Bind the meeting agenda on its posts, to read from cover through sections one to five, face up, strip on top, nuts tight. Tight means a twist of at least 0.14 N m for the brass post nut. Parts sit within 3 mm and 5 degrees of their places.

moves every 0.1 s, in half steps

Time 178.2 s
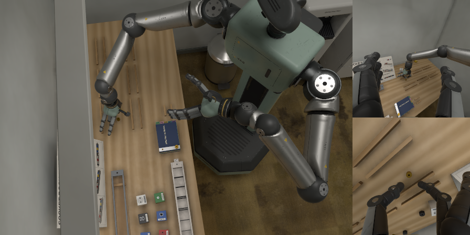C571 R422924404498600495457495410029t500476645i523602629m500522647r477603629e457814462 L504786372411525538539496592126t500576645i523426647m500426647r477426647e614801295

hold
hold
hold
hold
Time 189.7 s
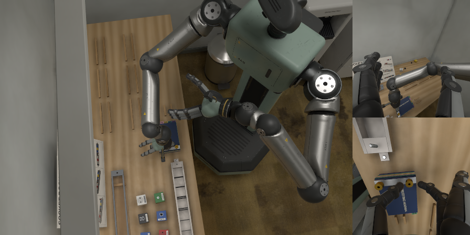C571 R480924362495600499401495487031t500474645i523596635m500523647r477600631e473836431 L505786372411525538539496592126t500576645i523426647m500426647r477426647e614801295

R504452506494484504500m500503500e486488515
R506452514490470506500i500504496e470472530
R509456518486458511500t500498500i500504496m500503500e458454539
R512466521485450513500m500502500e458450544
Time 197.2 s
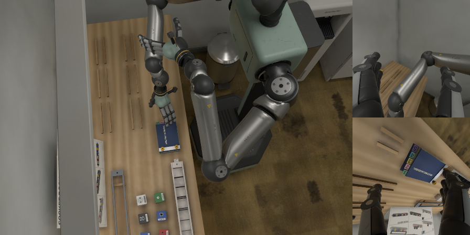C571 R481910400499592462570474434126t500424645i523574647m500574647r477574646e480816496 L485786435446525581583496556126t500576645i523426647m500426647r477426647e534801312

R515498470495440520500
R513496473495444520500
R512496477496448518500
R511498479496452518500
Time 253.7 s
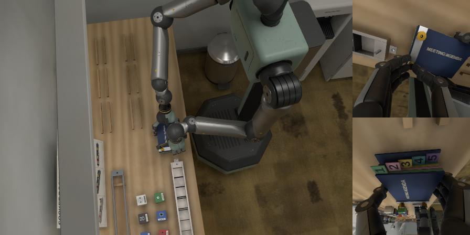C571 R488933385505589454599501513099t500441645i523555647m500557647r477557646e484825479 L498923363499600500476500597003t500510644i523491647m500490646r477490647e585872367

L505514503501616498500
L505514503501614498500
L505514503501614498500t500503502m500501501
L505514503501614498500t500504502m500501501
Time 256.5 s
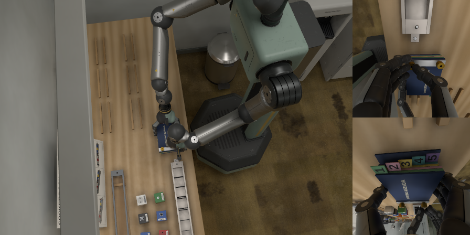C571 R488933385505589454599501513099t500441645i523555647m500557647r477557646e484825479 L498923363499600500400499494002t500511645i523491647m500491646r477490647e579871387

hold
L504506502e512502490
L504490502e506502501
L504480502501480498500e504500504
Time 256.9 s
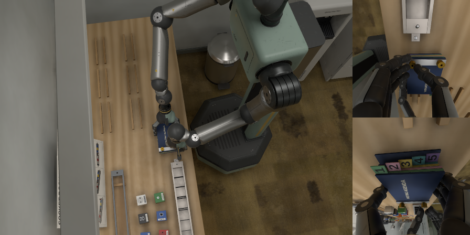C571 R488933385506589455599501513099t500441645i523555647m500557647r477557646e484825479 L499921363500600500400500492007t500515646i523491647m500490646r477490647e581871386

L502478501500434500500t500501500e508500497
L504482502498398499500t500496499e514502485
L504492502498388499500t500495498
L502498501498386499500
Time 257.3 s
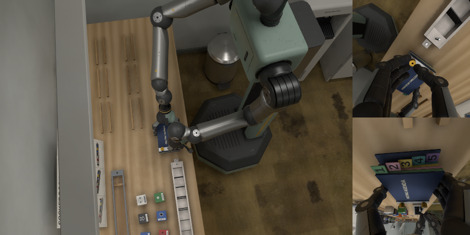C571 R488933385505589455599501513099t500441645i523555647m500557647r477557646e484825479 L499919363500600500432500426005t500513646i523491647m500490646r477490647e584872384

L501498503498388499500
L501498503500388500500
L501498503500386500500
L499500502498386499500
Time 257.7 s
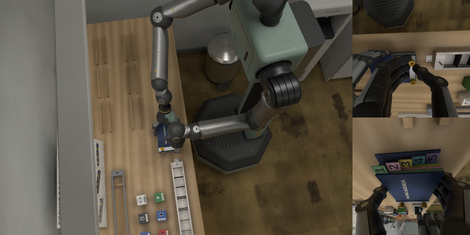C571 R488933385505589455599501513099t500441645i523555647m500557647r477557646e484825479 L499918364500600500512500401004t500512645i523491647m500490646r477490647e587872379

L499500502498390499500
L499500502500386500500
L499498502499386502500
L499498502498388499500
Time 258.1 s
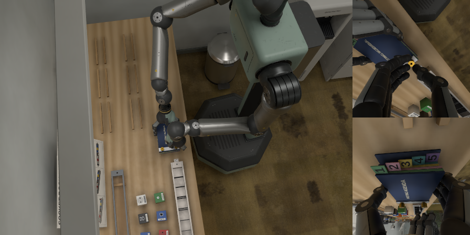C571 R488933385505589455599501513099t500441645i523555647m500557647r477557646e484825479 L499918364500600500583500444004t500512645i523491647m500490646r477490647e588872374

L498500499498388499500
L498500499500386500500
L501500498500388500500
L501500498498386499500
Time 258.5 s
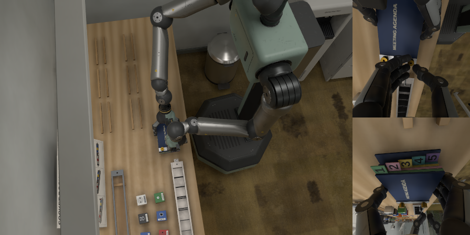C571 R488933385505589455599501513099t500441645i523555647m500557647r477557646e484825479 L498919364500600500596500527004t500512645i523491647m500490646r477490647e587872368

L501500498498390499500
L501500498500388500500
L500500500500388500500
L501498498498386499500
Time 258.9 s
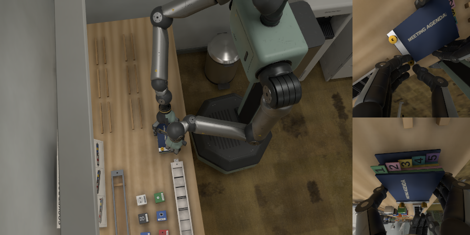C571 R488933385505589455599501513099t500441645i523555647m500557647r477557646e484825479 L498919364500600500542500591004t500512645i523491647m500490646r477490647e584871363

L501498498498386499500
L503500499498388499500
L503500499500390500500
L503498499499388502500
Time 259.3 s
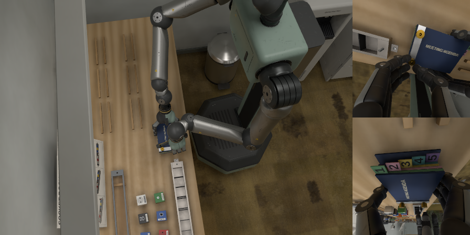C571 R488933385505589455599501513099t500441645i523555647m500557647r477557646e484825479 L498919363500600500458499591004t500512645i523491647m500490646r477490647e581870357

L502498501498388499500
L503500499498388499500e484494483
L502500501500388500500e494498495
L504498502500386500500e499500502
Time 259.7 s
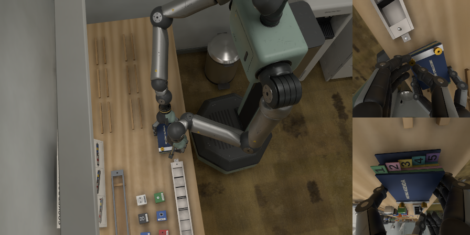C571 R488933385505589455599501513099t500441645i523555647m500557647r477557646e484825479 L499919363500600500404500528004t500512645i523491647m500490646r477490647e579868353

L504498502500386500500e497500501
L504498502500408500500e496500498
L502498501500456500500
hold
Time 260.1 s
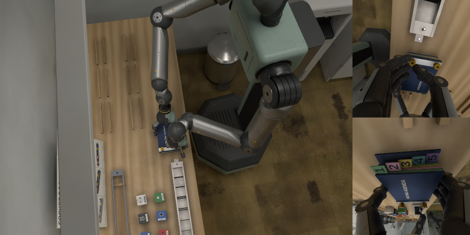C571 R488933385505589455599501513099t500441645i523555647m500557647r477557646e484825479 L499919363500600500403500475004t500512645i523491647m500490646r477490647e579868352

hold
L501512503
L501526503
L502528501
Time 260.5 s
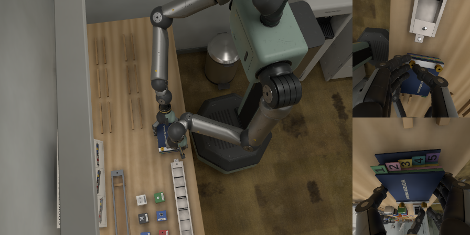C571 R488933385505589455599501513099t500441645i523555647m500557647r477557646e484825479 L499923364500600500403500476004t500512645i523491647m500490646r477490647e579869355

L502522501498508499500
L503514499499548497500
L504514500501590498500m500501500
L504516500501610498500t500502502
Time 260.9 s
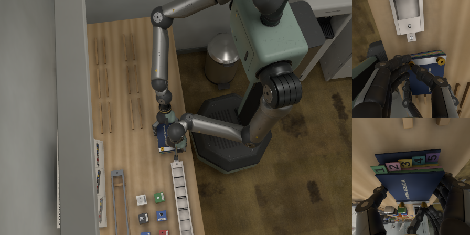C571 R488933385505589454599501513099t500441645i523555647m500557647r477557646e484825479 L498923363499600500402499520003t500510644i523491647m500489646r477490647e580870359

L504514500501616498500
L504514502501616498500t500503502m500502500
L504516502501614498500t500503502
L504516502501614498500t500504503
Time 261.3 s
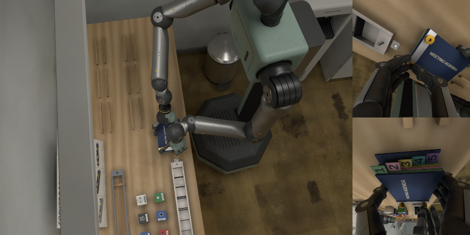C571 R488933385505589454599501513099t500441645i523555647m500557647r477557646e484825479 L498923363500600500452500588003t500509644i523491647m500489647r477490647e584872365

L504514502500614500500m500503500
L504514502500616500500t500505503
L505516503501616498500
L505516503501616498500t500506503m500503500
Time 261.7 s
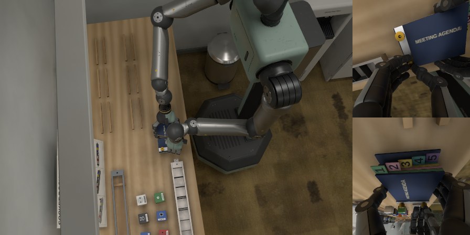C571 R488933385505589454599501513099t500441645i523555647m500557647r477557646e484825479 L498923364500600500536500593002t500509644i523491647m500489647r477490647e586872370

L505514503501616498500m500504500
L504514504501614498500t500507503
L506514505503616499500
L506514505503614499500m500503499
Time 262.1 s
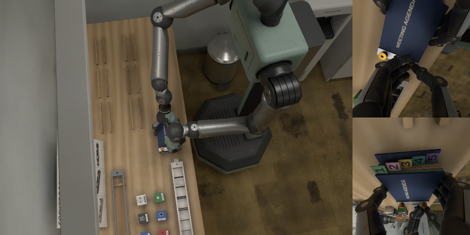C571 R488933385505589454599501513099t500441645i523555647m500557647r477557646e484825479 L497923364500600500594500534002t500510645i523491647m500491647r477490647e587872375

L507514504500616500500t500507503
L509514504500616500500
L508514502503616499500
L508514502503612499500t500507503
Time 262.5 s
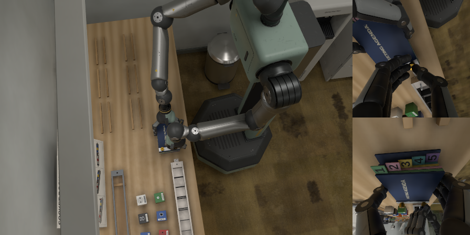C571 R488933385505589454599501513099t500441645i523555647m500557647r477557646e484825479 L498923364500600500587500450001t500511645i523491647m500492646r477490647e586872379

L509512500501616498500m500501500
L507512499501614498500t500507503
L505512498503616499500
L505514498502616501500t500507503m500499500
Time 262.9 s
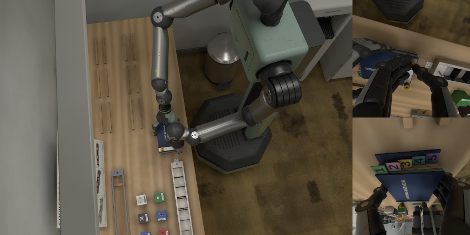C571 R488933385505589454599501513099t500441645i523555647m500557647r477557646e484825479 L499923364500600500519500402001t500511645i523491647m500492646r477490647e583872384

L505514498502616501500t500507503
L504514497503614499500m500498500
L501514498503616499500e481496506
L501514498503614499500e494500495
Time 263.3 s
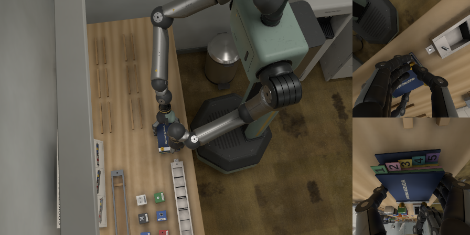C571 R488933385505589454599501513099t500441645i523555647m500557647r477557646e484825479 L499923363499600499437499422002t500511645i523491647m500491646r477490647e579871387

L503514499503616499500e500502491
L503514499503614499500t500508503e499502493
L502514501501608498500e497502492
L502514501501566498500e500500491
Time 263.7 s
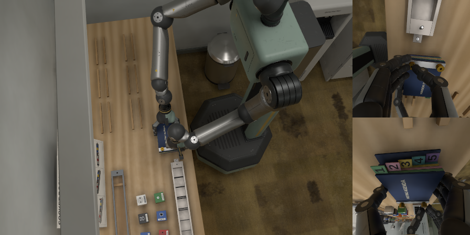C571 R488933385505589454599501513099t500441645i523555647m500557647r477557646e484825479 L499923363499600499401499489002t500510644i523491647m500490646r477490647e579871387

Rt500530499i500486501m500478501
L503514504501506498500t500509504
L503514504501502498500
hold
hold
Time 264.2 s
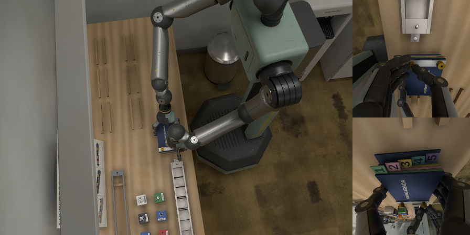C571 R488933385506589455599501513099t500440645i523554647m500557647r477557647e484825479 L498923363499600500400499494002t500510644i523491647m500490646r477490647e579871387

Lt500510505m500500501
L504514502e512504486
Rm500479501r500482500 Le516504481
L504504502t500510504
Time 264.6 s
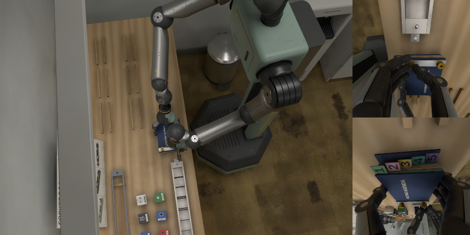C571 R488933385506589455599501513099t500440645i523554647m500557647r477556646e484825479 L499923363499600500400499494003t500511645i523491647m500490647r477490647e580871386

L504488502e502500505
Rt500529500i500487501m500480501r500482501 L501480503501466498500e508502502
L502480501498420499500t500500499e513502493
Rt500528500 L504486502498394499500t500494497m500500499e515502483
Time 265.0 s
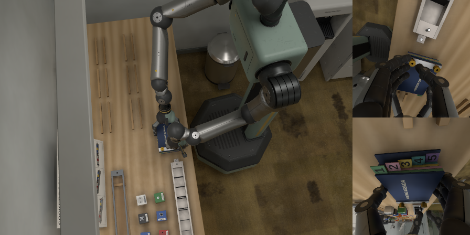C571 R488933385506589455599500513099t500440645i523554647m500557647r477557646e484825479 L499919363500600500410500456010t500517648i523491647m500490647r477490647e582871386

Ri500488501 L504494502498388499500t500493497e516504477
L503498504498386499500
L501498503498388499500
L499498502498386499500
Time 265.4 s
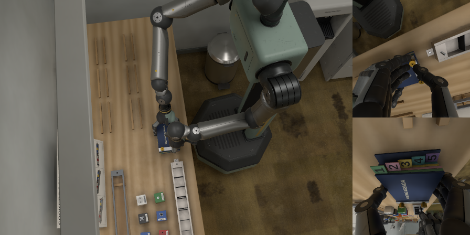C571 R488933385506589455599500513099t500440645i523554647m500557647r477557646e484825479 L499919364501600500475500403004t500512645i523491647m500490646r477490647e586872381

L499498502499388502500
L502498501499386502500
L502500501498388499500
L499500502498388499500
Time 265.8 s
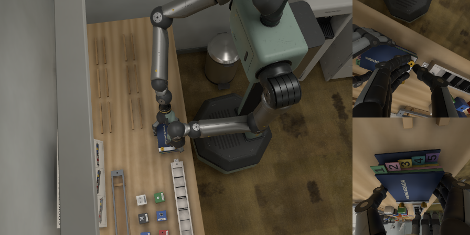C571 R488933385506589455599501513099t500440645i523554647m500557647r477557646e484825479 L499919364500600500558500418004t500512645i523491647m500490646r477490647e588873376

L497500501500386500500
L497500501500388500500
L498500499498388499500
L500498500498388499500
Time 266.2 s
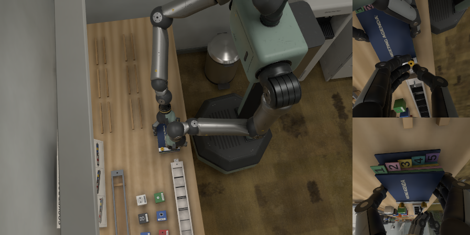C571 R488933385506589455599500513099t500440645i523554647m500557647r477557646e484825479 L498919364500600500600499491004t500512645i523491647m500490646r477490647e587872370

L501500498497388501500
L501500498497388501500
L501500498500390500500
L501500498500388500500
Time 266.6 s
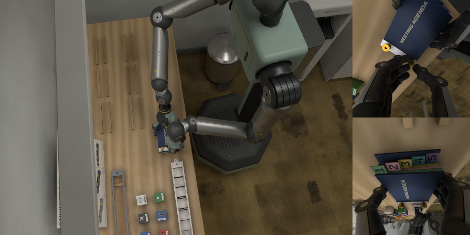C571 R488933385506589455599500513099t500440645i523554647m500557647r477557646e484825479 L498919364500600500572500569004t500512645i523491647m500490646r477490647e585872365

L500500500500388500500
L501498498498388499500
L503500499498390499500
L501500498497388501500
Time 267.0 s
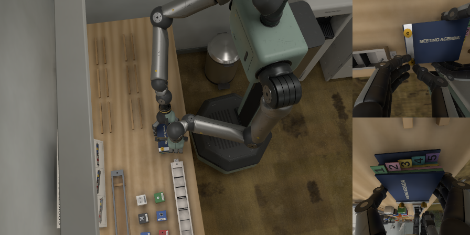C571 R488933385506589455599500513099t500440645i523554647m500557647r477557646e484825479 L498919363500600500494500600004t500512645i523491647m500490646r477490647e582871359

L502498501499386502500
L503498499500388500500
L504500500500386500500
L503500499498386499500e487494487
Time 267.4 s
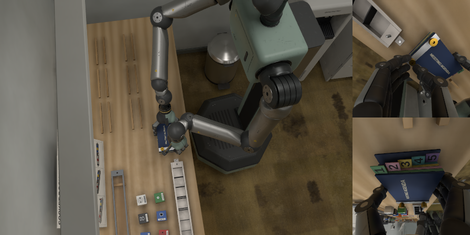C571 R488933385506589455599500513099t500440645i523554647m500557647r477557646e484825479 L499919363500600500420500560004t500512645i523491647m500490646r477490647e579869354

L502498501498386499500e495498497
L503498504500386500500e496498500
L503498504500388500500e496500500
L502498501500422500500
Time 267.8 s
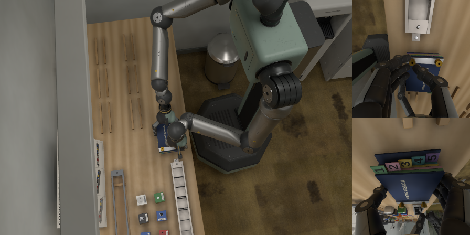C571 R488933385506589455599500513099t500440645i523554647m500557647r477557646e484825479 L499919364500600500401500483004t500512645i523491647m500490646r477490647e578868353

L502498501500466500500
L502498501500492500500
hold
hold
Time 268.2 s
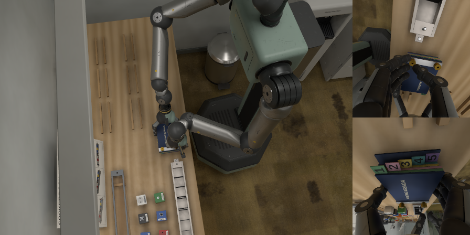C571 R488933385506589455599500513099t500440645i523554647m500557647r477557646e484825479 L499919364500600500403500475004t500512645i523491647m500490646r477490647e578868352

L502508501
L502520501
L502526501
L502524501500502500500
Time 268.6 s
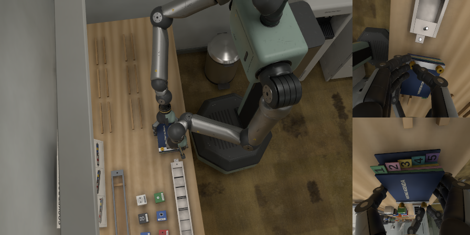C571 R488933385506589455599500513099t500440645i523554647m500557647r477557646e484825479 L499923364500600500403500475003t500511645i523491647m500490646r477490647e579869356

L500516500500536500500
L504516500499582497500
L504516500499608497500
L504516502501618498500t500502502m500501501
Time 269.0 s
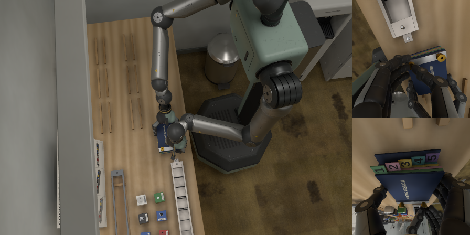C571 R488933385506589455599501513099t500440645i523554647m500557647r477557646e484825479 L498923363500600500406500535002t500509644i523491647m500489646r477490647e581870360

L504516502501620498500t500503502
L505516503501620498500m500502501
L505516503501616498500t500504503
L505516503501618498500
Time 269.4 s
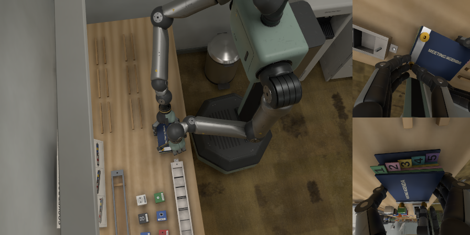C571 R488933385506589455599501513099t500440645i523554647m500557647r477556646e484825479 L498923363500600500468500595002t500510644i523491647m500490647r477490647e584872366

L505516503501618498500t500504503
L505516503501618498500t500505502m500502500
L505516503501618498500t500505502
L505516503501618498500
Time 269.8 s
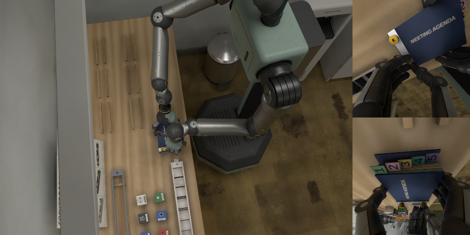C571 R488933385506589455599501513099t500440645i523554647m500557647r477556646e484825479 L497923364500600500554501584002t500510644i523491647m500490647r477490647e587872371

L507516504503616499500t500506503m500502500
L507514504503616499500
L507514504501618498500
L507514504500618500500
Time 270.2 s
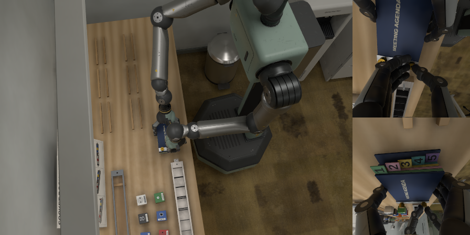C571 R488933385506589455599500513099t500440645i523554647m500557647r477557646e484825479 L497923364500600500599500513002t500510645i523491647m500491647r477490647e587872376

L509514504500620500500t500506503
L508514502501618498500t500507503
L509514500503618499500
L507512499503618499500
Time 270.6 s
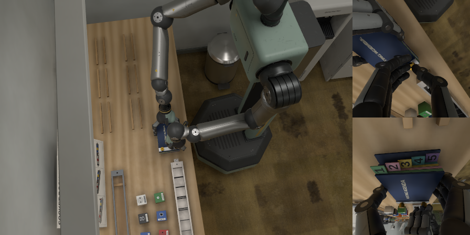C571 R488933385506589455599501513099t500440645i523554647m500557647r477556646e484825479 L498923364499600500573500432001t500510644i523491647m500491647r477490647e586872380

L507512499501618498500
L505514498501618498500t500508503
L504514497502616501500
L504514497503618499500m500500499
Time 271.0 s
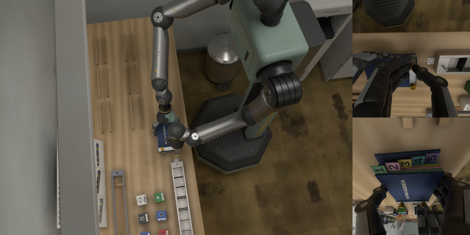C571 R488933385505589455599501513099t500440645i523554647m500557647r477556646e484825479 L499923364500600499493499400001t500511644i523491647m500492647r477490647e582872385

L502514496503616499500
L501514498503616499500m500499500e485498504
L500514500503614499500m500499500e496500496
L500514500503612499500t500509504e497500492
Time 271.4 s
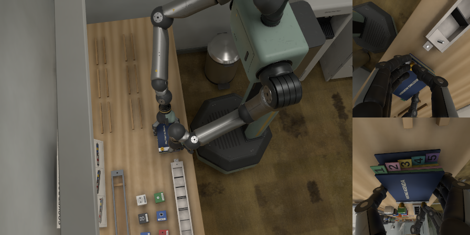C571 R488933385505589455599501513099t500440645i523554647m500557647r477556646e484825479 L499923363500600499421499439002t500510644i523491647m500491646r477490647e579871387

L499514502503588499500e499500493
L500514504503544499500
L502514505503512499500
hold
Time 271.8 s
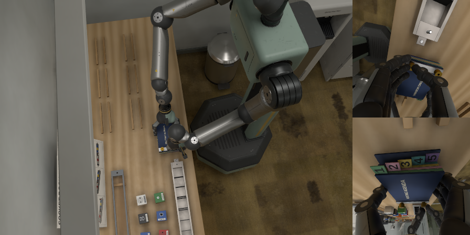C571 R488933385505589455599501513099t500440645i523554647m500557647r477556646e484825479 L499923362499600499406499465002t500510644i523491647m500491646r477490647e578871387

Lt500510505
hold
Le513504482
Lt500511504e523506476
Le521506475
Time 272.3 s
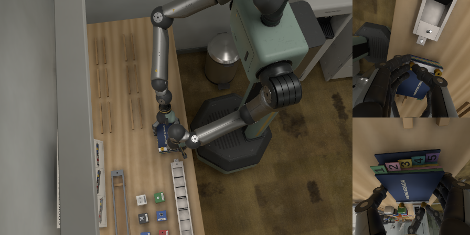C571 R488933385505589455599501513099t500440645i523554647m500557647r477556646e484825479 L499923363499600500406499465002t500510645i523491647m500491646r477490647e581871385

hold
Le517504479
L503506504501498498500
L503492504501496498500
